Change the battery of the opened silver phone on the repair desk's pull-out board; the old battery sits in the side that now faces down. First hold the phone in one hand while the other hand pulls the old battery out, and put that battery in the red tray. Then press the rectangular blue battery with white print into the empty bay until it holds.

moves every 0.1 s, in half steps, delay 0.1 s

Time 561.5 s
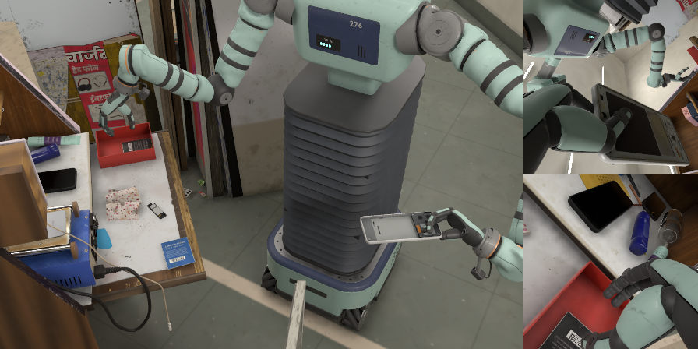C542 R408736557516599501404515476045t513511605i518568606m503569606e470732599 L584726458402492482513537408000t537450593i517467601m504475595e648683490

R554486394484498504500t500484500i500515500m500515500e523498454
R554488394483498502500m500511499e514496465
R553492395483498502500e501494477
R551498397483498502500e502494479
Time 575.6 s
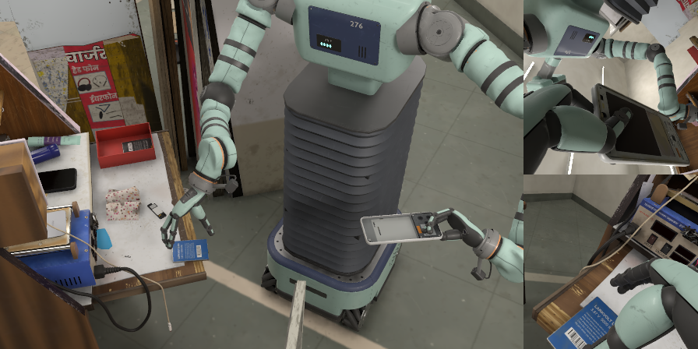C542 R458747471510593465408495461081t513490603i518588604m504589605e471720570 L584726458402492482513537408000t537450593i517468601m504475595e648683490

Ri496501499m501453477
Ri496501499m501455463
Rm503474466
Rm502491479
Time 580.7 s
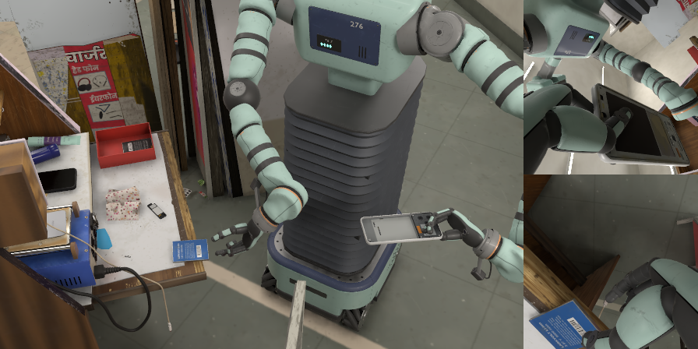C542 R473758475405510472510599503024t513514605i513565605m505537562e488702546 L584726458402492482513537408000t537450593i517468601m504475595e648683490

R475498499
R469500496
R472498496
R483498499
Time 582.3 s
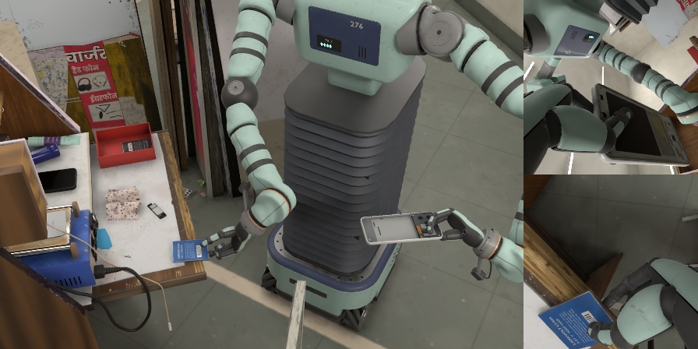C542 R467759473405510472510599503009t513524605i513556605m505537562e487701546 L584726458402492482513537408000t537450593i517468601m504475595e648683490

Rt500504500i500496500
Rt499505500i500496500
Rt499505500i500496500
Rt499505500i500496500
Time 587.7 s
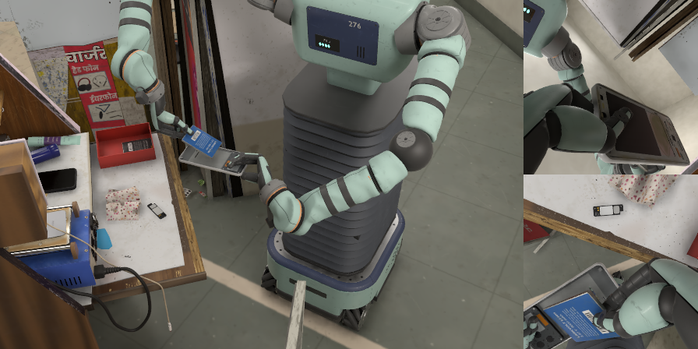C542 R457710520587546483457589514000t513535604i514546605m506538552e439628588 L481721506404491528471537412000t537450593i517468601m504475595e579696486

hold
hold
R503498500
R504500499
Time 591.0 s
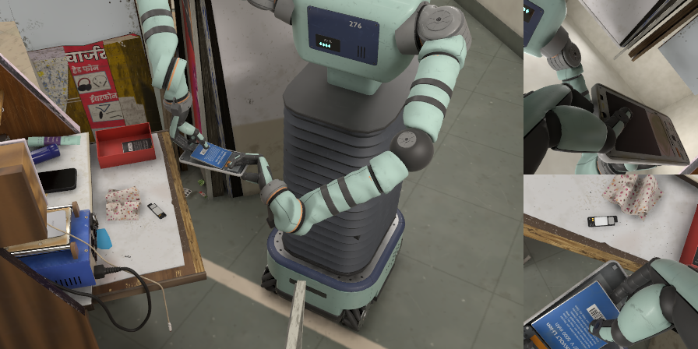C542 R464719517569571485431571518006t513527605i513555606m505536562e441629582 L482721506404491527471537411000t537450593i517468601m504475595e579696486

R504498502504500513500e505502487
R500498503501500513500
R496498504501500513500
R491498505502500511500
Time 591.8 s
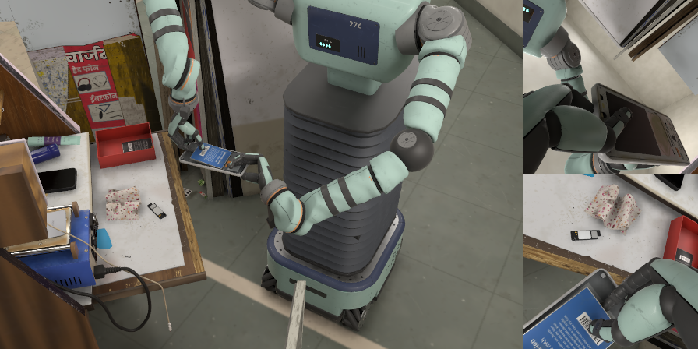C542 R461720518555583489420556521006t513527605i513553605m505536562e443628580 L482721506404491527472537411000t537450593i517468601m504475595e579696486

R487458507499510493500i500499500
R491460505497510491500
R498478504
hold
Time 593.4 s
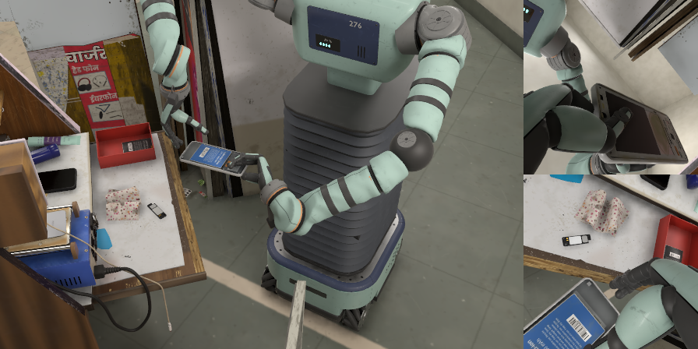C542 R458713519557581484423559525081t513491604i517586605m503584606e441627585 L482721506404492527472537411000t537450593i517467602m504475595e579696486

Rt500499500
R497500503499502496500t500509501i500497500m500495500
R486508508493504481500t500515501i500491500m500489500
R474516513488506467500t500516501i500490500m500487500
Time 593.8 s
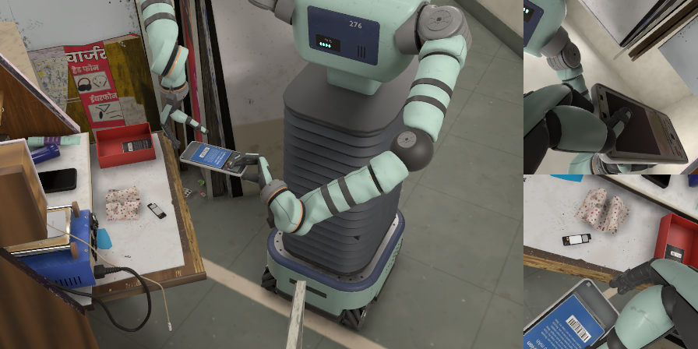C542 R457713519560578483426562525079t512493604i518584606m503587605e440627586 L482721506404492527472537411000t537450593i517467602m504475595e579696486

R467520515486506461500t500513500i500493499m500488500
R466520516486506461500t500513500i500492499m500488500
R470520515486506461500t500506500i500489500m500488500
R474520513486506461500t500506500i500489500m500495500
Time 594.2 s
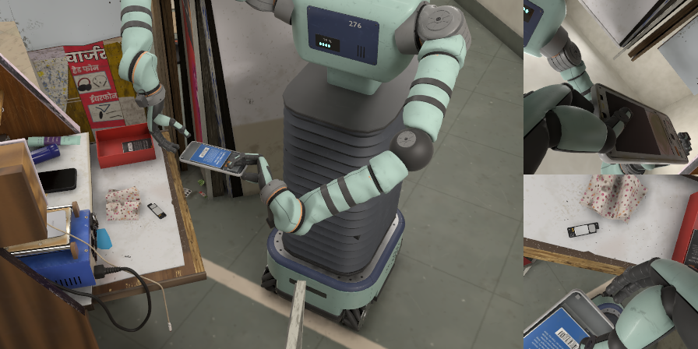C542 R450718522578556473448583521049t513510604i517573605m503571605e434637595 L481721506404492527472537411000t537450593i517467602m504475595e579696486

R481520512487506463500t500503500i500495500m500495500
R488518508487504463500t500501500i501500500m500499500
R496518504484504463500t501506500i500497500m500497500
R504518502484502463500t500501500i500498500
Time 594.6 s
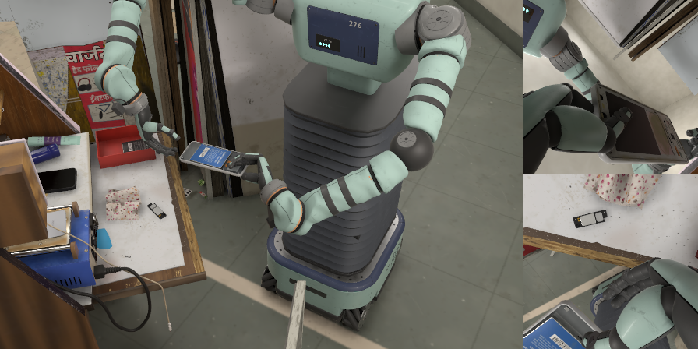C542 R446722524590528466475596513039t513514604i518566605m503566605e430648600 L482721506404492527472537411000t537450593i517467601m504475595e579696486

R506516500484502463500t500506499i500495499m500498499
R506514500485502467500t500499500i500499500m500499500
R507506502492500480500
hold
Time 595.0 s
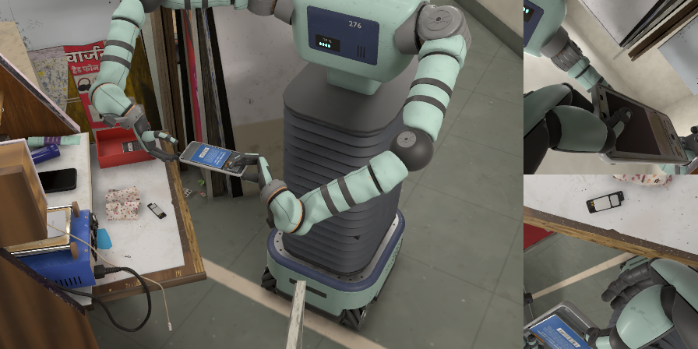C542 R447725524593500463501600503033t513517604i518562605m503564605e429660599 L481721506404492527472537411000t537450593i517467601m504475595e579696486

R504496502i500501500
hold
R511496498
R540496487e502494487
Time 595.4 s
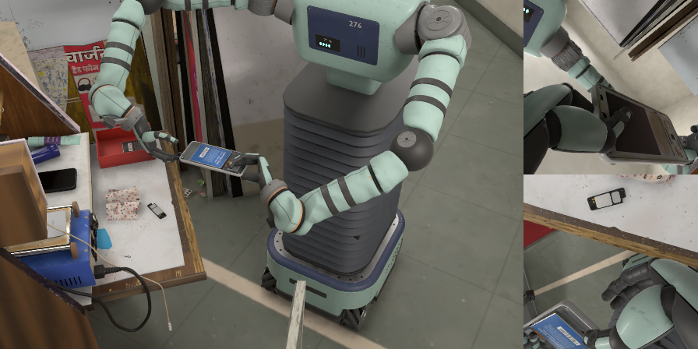C542 R447725523593499463502600502035t513515604i518564605m503564605e429661599 L482721506404492527472537411000t537450593i517467601m504475595e579696486

R567496478499502501500e502492484
R573494475
R569492477
R556494480501502501500
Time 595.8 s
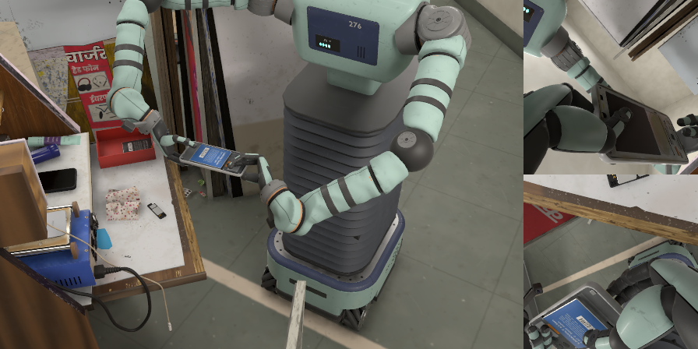C542 R460724519593499463501600502036t513515604i518564605m503564605e429659598 L482721506404492527472537411000t537450593i517467601m504475595e579696486

R540496487
R521498494
hold
hold
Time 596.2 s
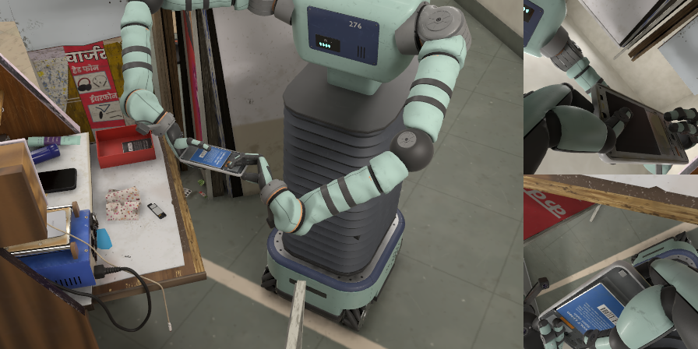C542 R467724516592500462501600502036t513515604i518564605m503564605e430659595 L482721506404492527472537411000t537450593i517467601m504475595e579696486

Rt500504500i500496500m500496500
Rt500505500i500495500m500495500
Ri500495500
Rt500504500i500495500m500495500
R504496502t500504500i500495500m500495500
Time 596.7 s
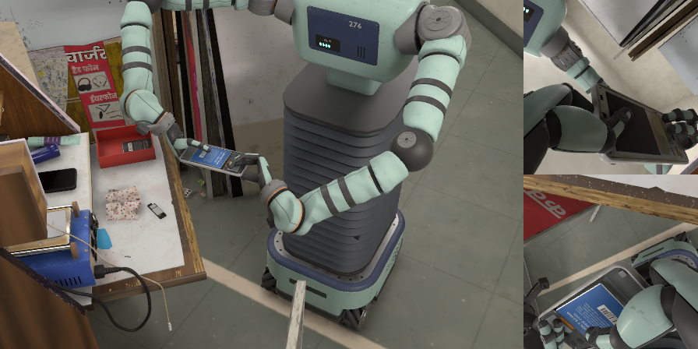C542 R467724516592500462501600502027t513519604i518559605m503559605e430659595 L482721506404492527472537411000t537450593i517467601m504475595e579696486

Rt500504500i500495500m500495500
Rt500504500i500495500m500495500
Rt500504500i500495500m500495500
Rt500504500i500495500m500495500
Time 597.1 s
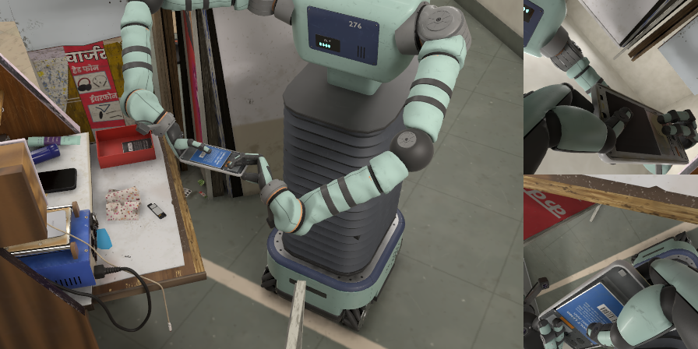C542 R467724516592500462501600502018t513523605i518554605m503554605e430659595 L482721506404492527472537411000t537450593i517467601m504475595e579696486

Rt499504500i500495500m500495500
Rt499505500i500495500m500495500
Rt500505500i500495500m500495500
Rt500505500i500494500m500499500
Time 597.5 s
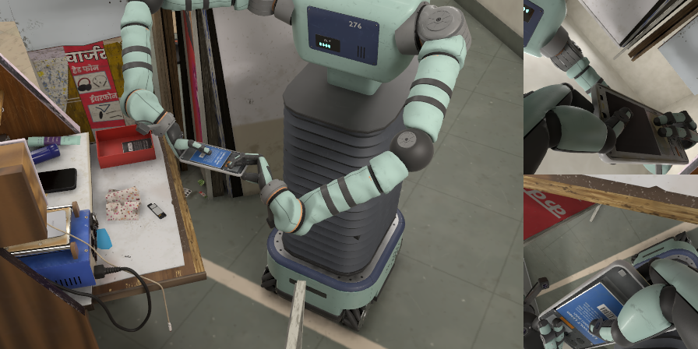C542 R467724516592500462501600502008t513528605i518548606m503548605e430659595 L482721506404492527472537411000t537450593i517467601m504475595e579696486

Rt500503499i500497499m500499499
R503496500t502518492i499488494m501494496
Rt505535480i498477486m501487493
Rt509546463i497467476m501481489
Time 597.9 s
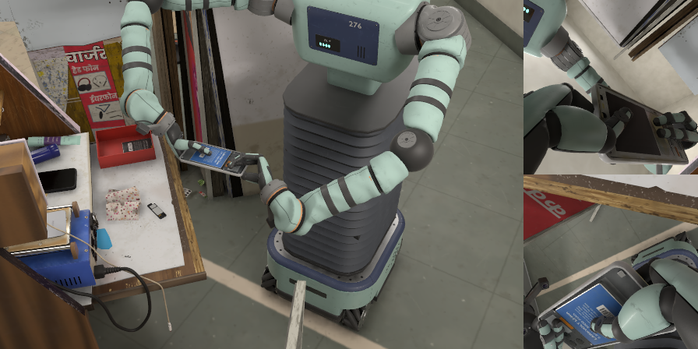C542 R467724516592500462501600502004t513530605i518546606m503547605e430659595 L482721506404491527472537411000t537450593i517467601m504475595e579696486

Rt509544463i497467476m501481489
Rt509544463i497467476
Ri497467475
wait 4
R501494501
hold
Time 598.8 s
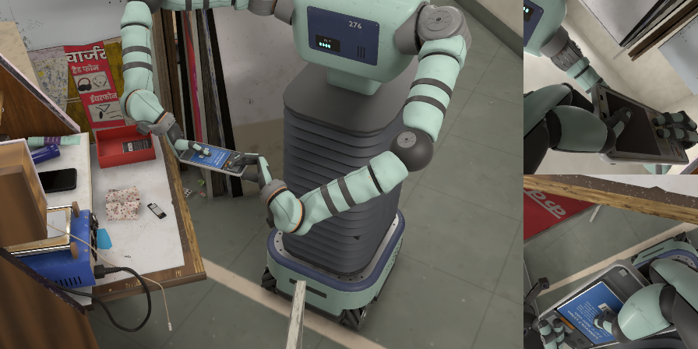C542 R467724516592500462501600502000t513533603i518545605m503546605e430659595 L481721506404492527472537411000t537450593i517467601m504475595e579696486

hold
Rt508543467i497469479m502483490
Rt503522490i499484493m501492496
Rt500499500i500501500m500500501
Rm500501500
Rt501499500i501501500m500502500
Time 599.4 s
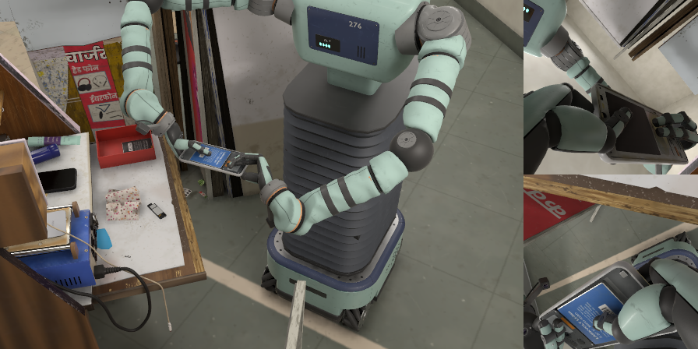C542 R467724516592500462501600502003t512531604i516547605m503547606e430659595 L481721506404491527472537412000t537450593i517467601m504475595e579696486

Rt501499499i501501499m500502499
Rt500497499i500503499m500503499
Rt500490500i501510499m500510499
Rt500489501i500514500m500511500
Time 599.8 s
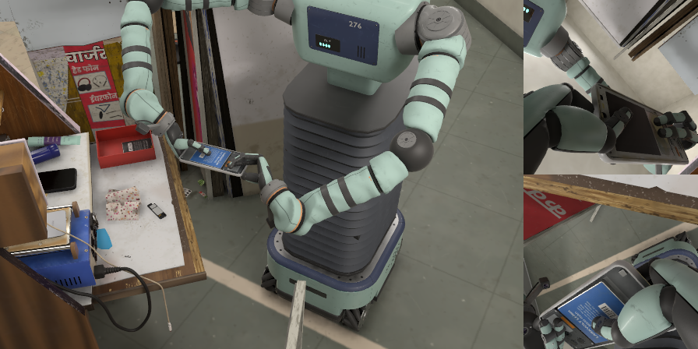C542 R467724516592500462501600502008t513529603i518550605m503550605e430659595 L482721506404491527472537411000t537450593i517467601m504475595e579696486

Ri500510500
Ri500504501m501504501
hold
Rt500499500
R486496508t500496501i500503500m500504500
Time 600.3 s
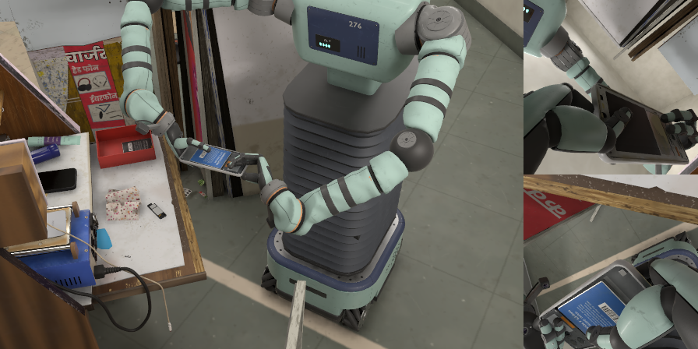C542 R467724516592500462501600502028t513519604i518561606m503560605e430659595 L482721506404492527472537411000t537450593i517467601m504475595e579696486

R460496519
R446498524
R441498525500498500500t500498500m500501500
R443498524e500504500
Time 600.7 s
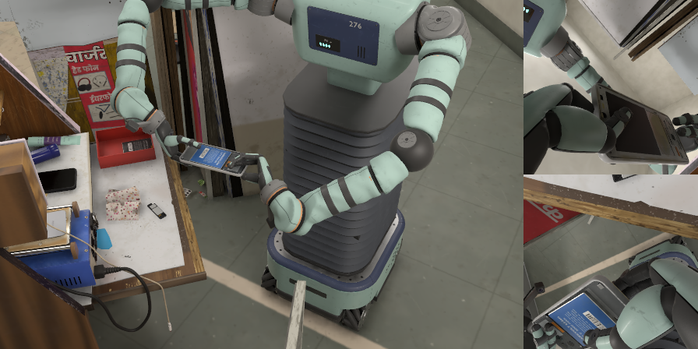C542 R459724519592500462501600502035t512516605i518563606m503564605e429659598 L482721506404492527472537411000t537450593i517467601m504475595e579696486

R444498522500498500500e500506494
R461498514e500508492
R487498507
R501496501500500500500
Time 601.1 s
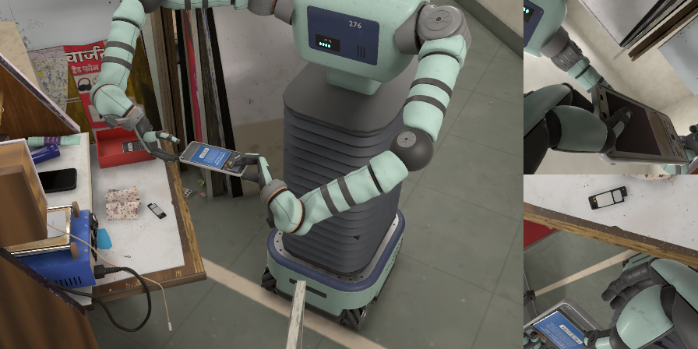C542 R447725523593500463501600502036t512515605i518563606m504564605e429660599 L482721506404492527472537411000t537450593i517467601m504475595e579696486

hold
hold
R501496501 L503498500516500493500
R497496503 L501502499536500486500
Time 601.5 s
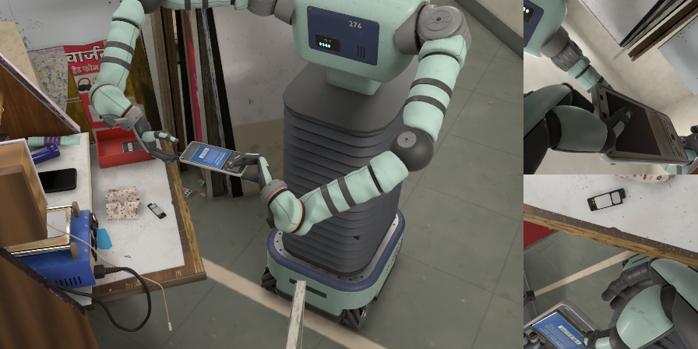C542 R447724523593500463501600503036t512515605i518564606m504564605e429660599 L482721506404492527472538412000t537450593i517467601m504475595e579696486

R496496504 L500502497544500483500
R496496504 L500502497546500482500
L500502500547498480500e498520513
R501496501 L501504499549498482500
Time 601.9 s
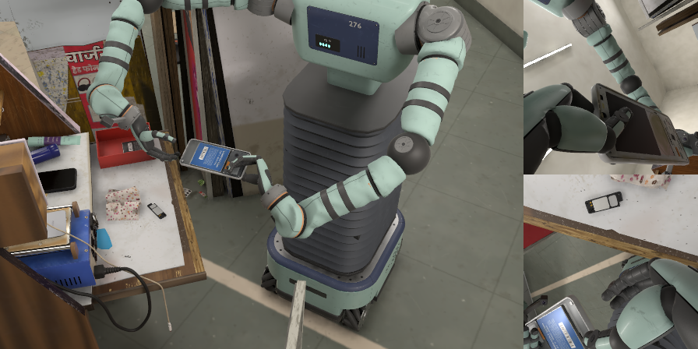C542 R445725524593500463501600503036t512515605i518564606m504564605e429660599 L481723505403497525480569430000t537450593i517467601m504475595e579701489

L503502500547500483500
L504504502547500483500
L504504502547498480500
L504502502547498480500
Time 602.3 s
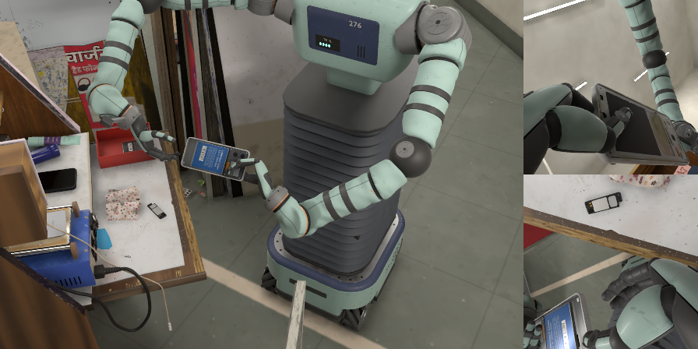C542 R445725524593500463501600503036t512515605i518564606m504564605e429660599 L481725505403502525492591460000t537450593i517468601m504475595e581705491

L503502503547500483500e510510502
L503504503547500483500
L503502503546500482500
L504502504546500482500
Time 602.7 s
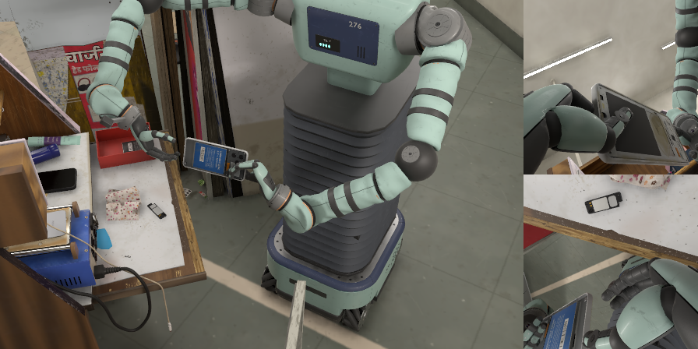C542 R445725524593500463501600503036t512515605i518564606m504564605e429660599 L481726505404507526506600495000t537450593i517468601m504475595e584708491

L505502506547500480500
L505500506549500482500
L505500506547500483500
L505500506546500482500e516502499
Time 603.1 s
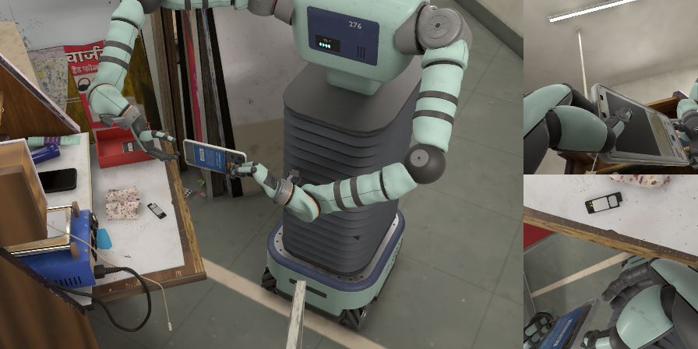C542 R445724524593500463501600503036t512515605i518564606m504564605e429660599 L481728507405511530521593531000t537450593i517468601m504475595e589710492

L505500506546500482500e514500498
L505500509546500482500e516502499
L505500509546500482500e516502499
L505498506547500480500e514500498
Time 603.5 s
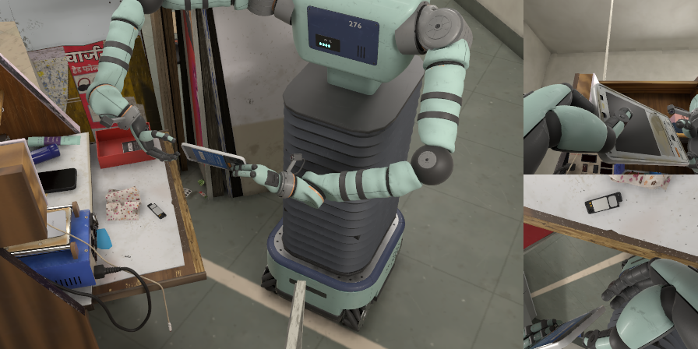C542 R445725524593500463501600503036t512515605i518564606m504564605e429660599 L482729508407514534533572561000t537450593i517468601m504475595e594711491

L505496506549498482500e513498496
L505496509547498483500
L505496509546500482500
L505496506546500482500
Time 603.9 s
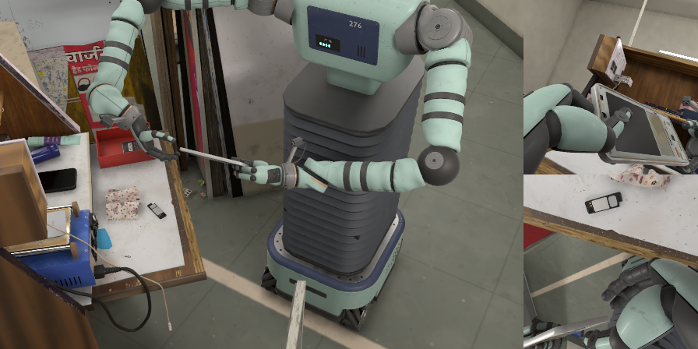C542 R445725524593500463501600503036t512515605i518564606m504564605e429660599 L483729510409514539541540582000t537450593i517467601m504475595e597711491

L505494506547500480500
L504494507547500480500
L504492507546500482500
L505492506546500482500
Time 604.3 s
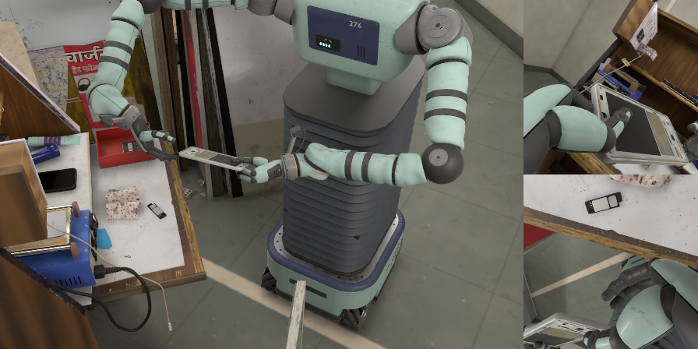C542 R445724524593500463501600503036t512515605i518564606m504564605e429660599 L483728511411513544544503590000t537450593i517467601m504475595e597707487

L504492507549500482500
L504492507549500482500
L504494504532500487500
L504496502511500495500
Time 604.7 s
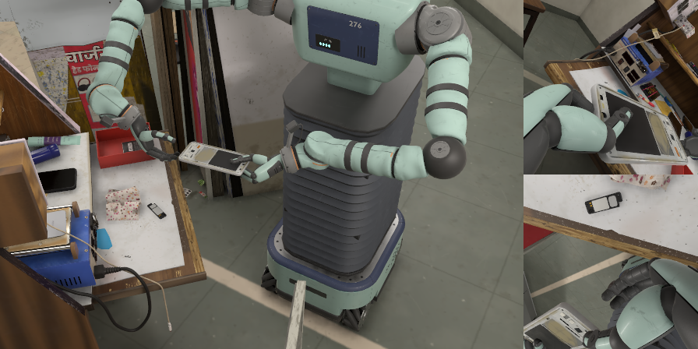C542 R445724524593500463501600503036t512515605i518564606m504564605e429660599 L484727513412509547542466584000t537450593i517467601m504475595e596699483

hold
hold
R526496495t500501500i500499500m500499500
R546494490500502500500
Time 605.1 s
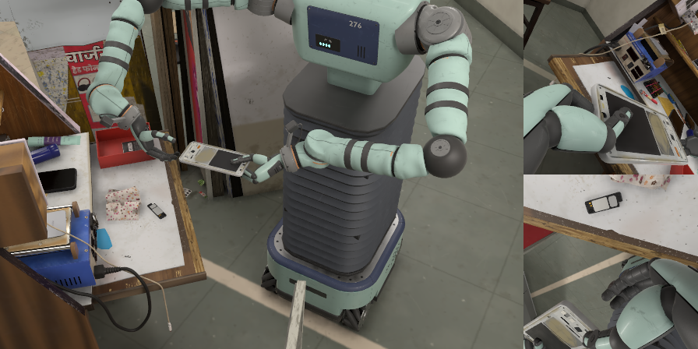C542 R446725524593500463501600503036t512515605i518563606m504564605e429660599 L484727513412509547541463583000t537450593i517467601m504475595e596698482

R548494487
R541496489
R526496492 L501496501
hold
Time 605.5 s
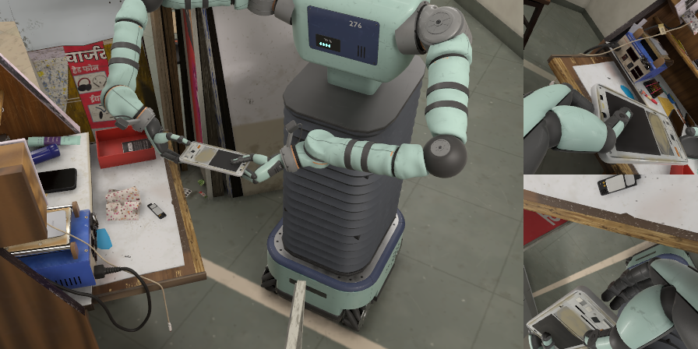C542 R455724521593500462501600503034t512516605i518563606m504563605e429659599 L484727513412509547541463583000t537450593i517467601m504475595e596698482

hold
Rt500504500i500497500m500497500
Rt500506500i500494500m500495500
Rm500495500
Rt500505500i500494500m500495500
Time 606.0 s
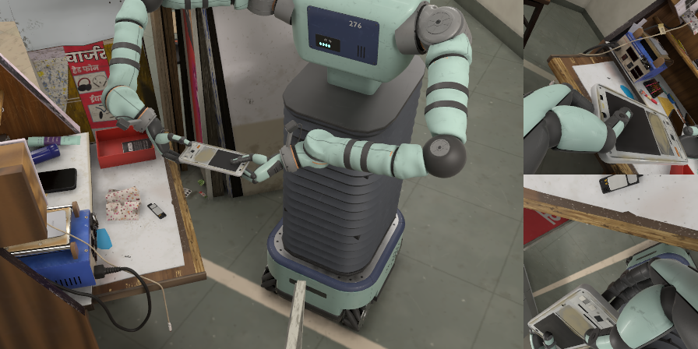C542 R455724521593500462502600503030t512518605i518560606m504561605e429659599 L484727513412509547541463583000t537450593i517467601m504475595e595698482

Rt500505500i500494500m500495500
Rt500505500i500494500m500495500
Rt500505500i500494500m500494500
Rt500505500i500494500m500494500
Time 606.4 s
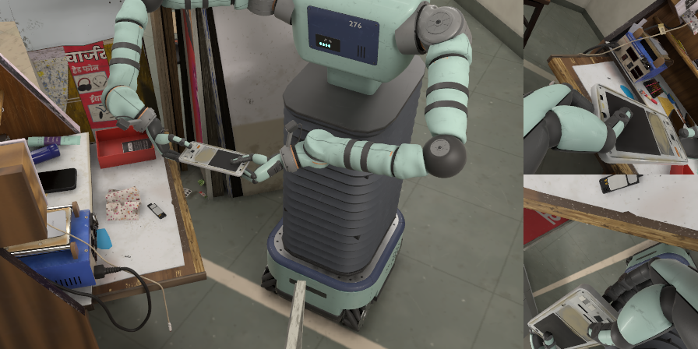C542 R455724521593500462502600503017t513524605i518553606m504555606e429659599 L484727513412509547541463583000t537450593i517467601m504475595e595698482

Rt500505500i500494500m500494500
Rt500506500i500493500m500494500
Rt500506500i500494500m500494500
Rt500506499i500495499m500494499
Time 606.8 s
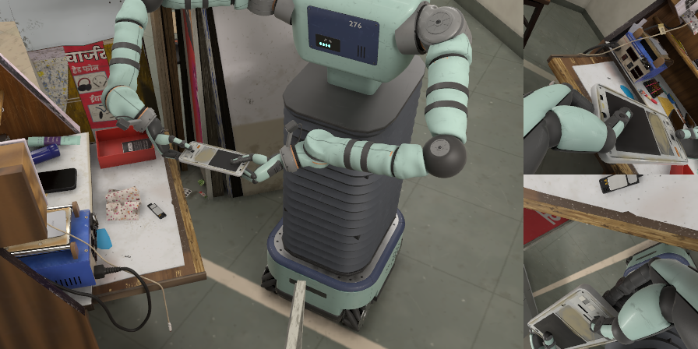C542 R455724521593500462502600503005t513530605i518546606m504548606e429659599 L484727513412509547541463583000t537450593i517467601m504475595e595698482

Rm500499500
Rt503522490i498483493m500494496
Rt506539474i496472483m501487491
Rt510547458i496464472m501482487
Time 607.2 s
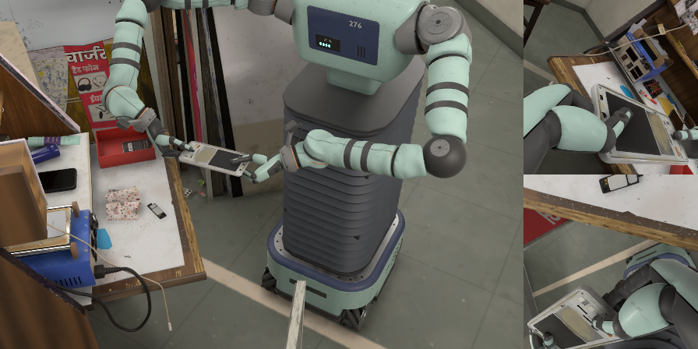C542 R455724521593499462502600503000t513533605i518544606m503544605e429659599 L484727513412509547541463583000t537450593i517467601m504475595e595698483

Rt510546459m501483489
Ri495465473 Lt489475480i498523481m500499501
Rm501483489 L504496502501500499500t487485491i499511492m500489506
Lt484509506i501486503m499468511
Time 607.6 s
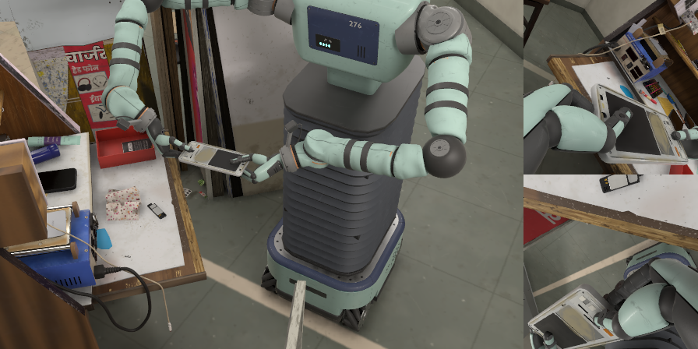C542 R456724521593499462502600503000t513535604i518542605m504543604e429659599 L484727513412509547541463583000t537450593i517467601m504475595e595698483

L503496500503500500500t479538511i501466504m499461509
L503494500504500499500t477548510i501460503m499464504
L503494500504500499500t477548504i501463499m499478500
L503496500506500497500t483535496i501475496
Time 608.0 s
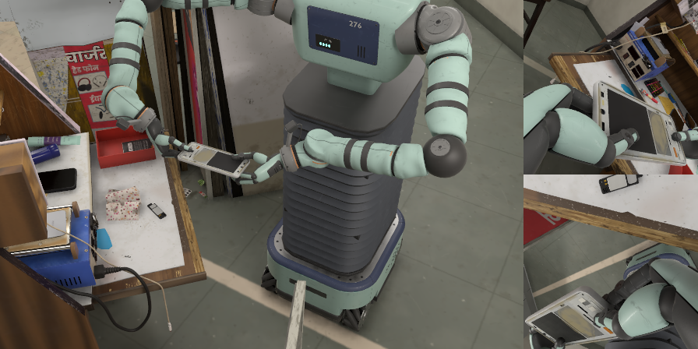C542 R455724521593500462502600502000t513535604i518542605m504544605e429659599 L484727513412508548541461582024t523476604i517440606m504438605e595697482

L503496500510498496500t495510499i500485497m500496500
L501494499513498496500t502495501i500497500
L501494499514498495500t503489502i500508502
L501494499516498493500t504492501i500511502e486470488
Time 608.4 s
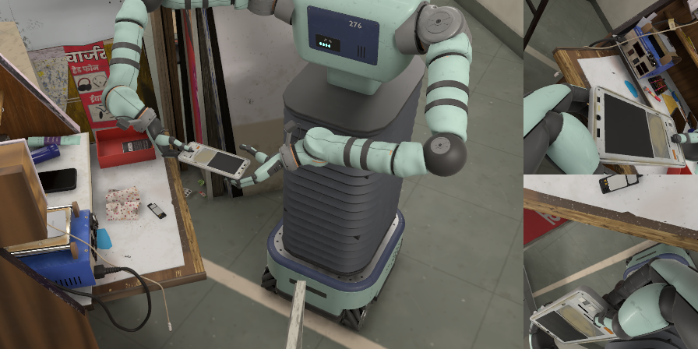C542 R455724521593500462501600503000t513535604i518542605m504544605e429659599 L484727512412507547539454580068t510503603i518416602m503428605e595695482

L501492499517498492500t501496500i500509502e483458485
L501494499520498492500e483458488
L503494500520498492500
L503492500520498492500e478448488
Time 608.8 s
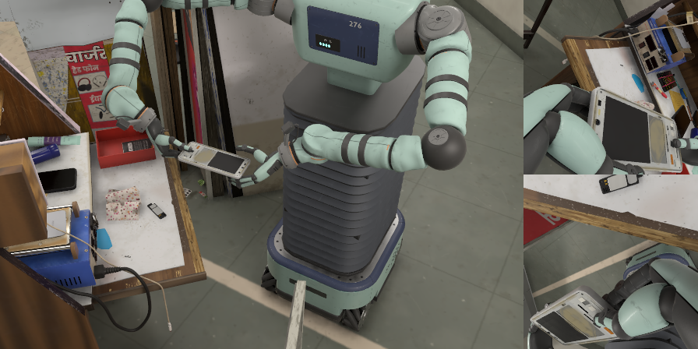C542 R455724521593500462501600503000t513535604i518542605m504544605e429659599 L483726512412505547535441573055t513495604i518427605m503428605e592688479

L501492499520498492500e468432489
L500494497519498491500e469434493
L501494499517498492500e472444496
L503494500513498493500t500502500i500498500m500498500e479456498
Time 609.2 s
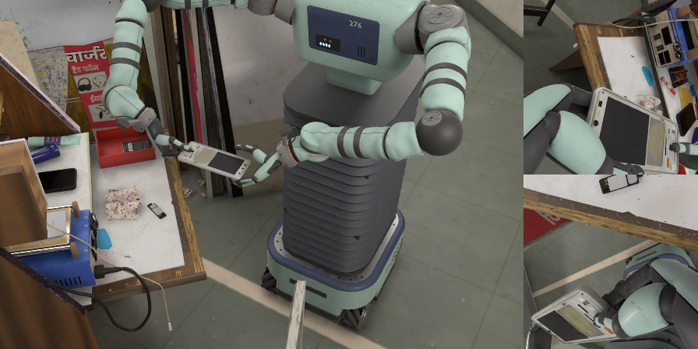C542 R455724521593500462501600503000t513535604i518542605m504544605e429659599 L483725511411504546530429564054t513494604i518427605m503428605e587676477

L503494500
L503496500501500499500
hold
L507496499t500502500i500498500m500498500e500494500
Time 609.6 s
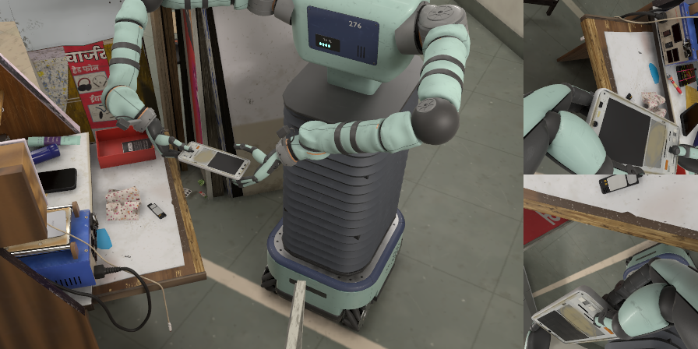C542 R455724521593500462501600503000t513535604i518542605m504544605e429659599 L483725511411504545527424559057t513496604i518426605m503426605e584670477

L529496490t500504500i500496500m500495500e514484495
L551496482i500496500e534476490
L563498476m500497500e541474489
L559496478e541474491
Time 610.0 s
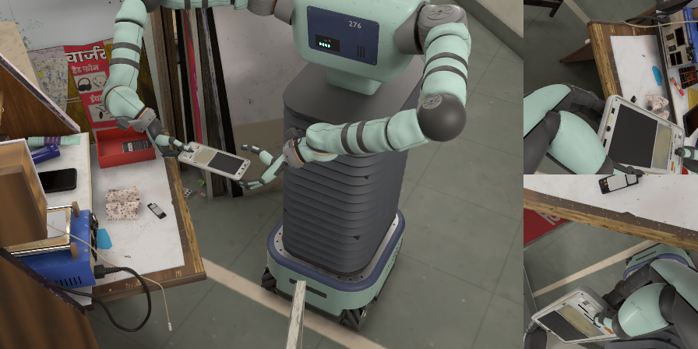C542 R455724521593500462501600503000t513535604i518542605m504544605e429659599 L489725509411504545527424559064t513499604i518423605m503422605e588667476

L537498490e524486496
L514498498e507496499
L503498500
hold
